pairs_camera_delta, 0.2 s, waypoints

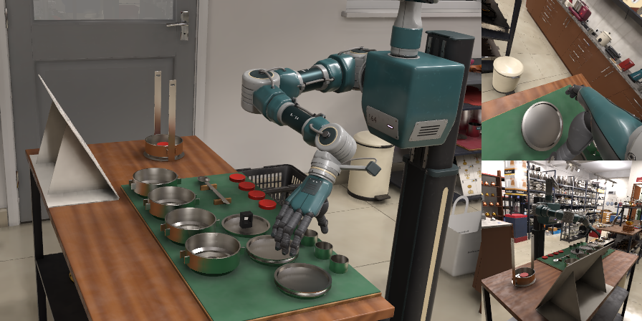R 142 174 1373, -8 94 32, -58 22 -79, 96, tips 15 -26 115, 21 120 115, 4 121 116, -13 122 112, -28 118 91. Base. Camera 737, 5 -94 -34

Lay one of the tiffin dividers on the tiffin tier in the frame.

position x=+2 y=+31 z=+1 rotation rx=-0.4 ry=-0.2 rz=-0.1 thumb thumb_x=+0 thumb_y=-1 thumb_z=-1 index index_x=+0 index_y=+0 index_z=+0 ring ring_x=+0 ring_y=+0 ring_z=+0 little little_x=+0 little_y=+0 little_z=+0 | base forward=+0 left=+0 turn_left=+0.0
